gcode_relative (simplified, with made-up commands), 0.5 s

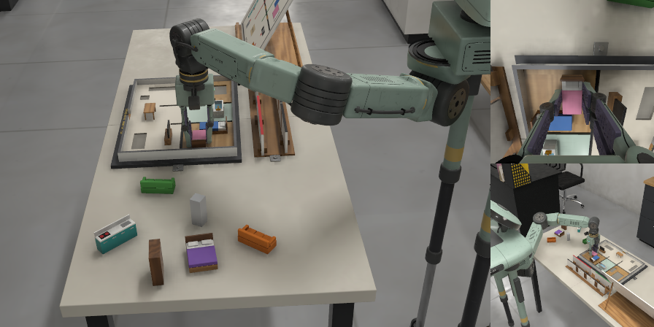R 745 -70 39, 0 0 -100, 100 0 0, 32. Camera 661 1231 838, -1 -83 -56, -100 4 -3

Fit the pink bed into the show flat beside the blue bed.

G91 G1 X-0.1 Y0.0 Z-0.4 A-0.1 B0.3 C-0.4 S44.6
